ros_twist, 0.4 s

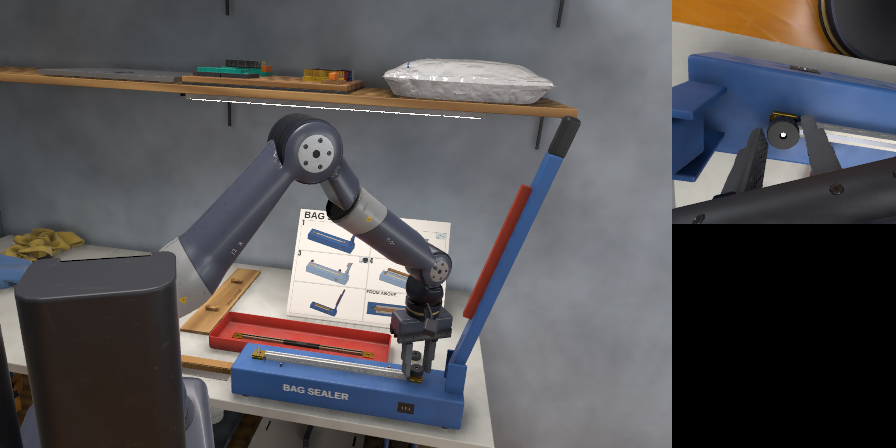R 118 -514 100, -1 0 -100, 2 100 0, 35. Base. Camera -655 -75 685, 90 -30 -32, -30 -95 5

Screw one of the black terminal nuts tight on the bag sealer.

twist: {linear: {x: -0.001, y: 0.000, z: 0.000}, angular: {x: 0.02, y: 0.00, z: 1.84}}
gripper: {position: 0.034}
cmd_vel: {linear: {x: 0.000, y: 0.000}, angular: {z: 0.000}}
